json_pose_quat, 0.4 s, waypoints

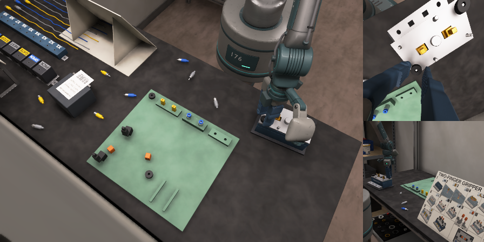R 468 215 94, 11 9 -99, 70 70 14, 30. Base. Camera 948 195 810, -41 -27 -87, -53 85 -1
{"arm": {"position": [0.468, 0.215, 0.094], "rotation": [0.032, 0.381, 0.922, 0.061], "gripper": 0.030}, "base": [0.000, 0.000, 0.000]}

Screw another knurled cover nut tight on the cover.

{"arm": {"position": [0.455, 0.221, 0.095], "rotation": [-0.005, -0.064, 0.996, 0.069]}}
